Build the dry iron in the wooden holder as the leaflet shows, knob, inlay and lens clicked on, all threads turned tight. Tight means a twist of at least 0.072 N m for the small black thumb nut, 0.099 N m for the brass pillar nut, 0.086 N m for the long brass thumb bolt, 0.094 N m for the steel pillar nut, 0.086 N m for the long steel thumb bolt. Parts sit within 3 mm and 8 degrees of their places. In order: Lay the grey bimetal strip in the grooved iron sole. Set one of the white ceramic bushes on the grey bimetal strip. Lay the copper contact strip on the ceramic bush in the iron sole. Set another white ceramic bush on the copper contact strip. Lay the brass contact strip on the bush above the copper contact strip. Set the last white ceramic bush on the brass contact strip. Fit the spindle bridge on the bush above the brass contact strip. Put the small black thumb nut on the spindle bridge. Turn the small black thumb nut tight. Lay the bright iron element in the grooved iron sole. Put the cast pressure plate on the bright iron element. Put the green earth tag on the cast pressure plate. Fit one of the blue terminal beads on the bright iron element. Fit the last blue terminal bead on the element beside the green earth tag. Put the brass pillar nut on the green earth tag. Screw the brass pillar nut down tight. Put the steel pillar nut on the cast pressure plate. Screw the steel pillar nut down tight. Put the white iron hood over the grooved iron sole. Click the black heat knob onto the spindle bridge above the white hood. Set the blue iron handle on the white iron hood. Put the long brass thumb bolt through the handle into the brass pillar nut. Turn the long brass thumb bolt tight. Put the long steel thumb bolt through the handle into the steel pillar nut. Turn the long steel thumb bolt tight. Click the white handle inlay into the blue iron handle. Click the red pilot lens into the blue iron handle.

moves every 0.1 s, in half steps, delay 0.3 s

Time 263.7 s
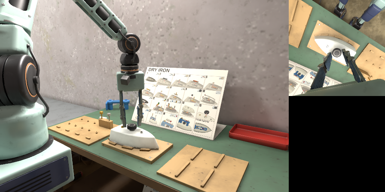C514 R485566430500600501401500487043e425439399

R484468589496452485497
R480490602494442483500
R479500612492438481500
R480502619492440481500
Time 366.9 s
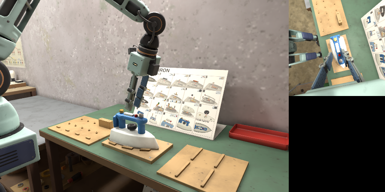C514 R487546425473594521561499579043e429438404

R493490495
hold
hold
hold
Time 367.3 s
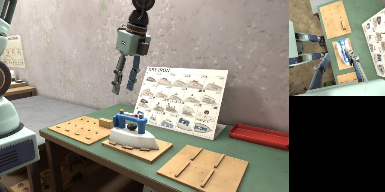C514 R479532421473594522561499579060e419431395

hold
hold
hold
hold
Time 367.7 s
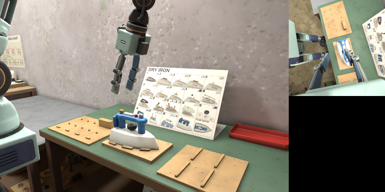C514 R479532421473594521561500579060e419431395

hold
hold
hold
hold
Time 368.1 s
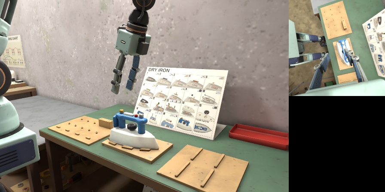C514 R479532421473594521561500579060e419431395

hold
hold
hold
hold
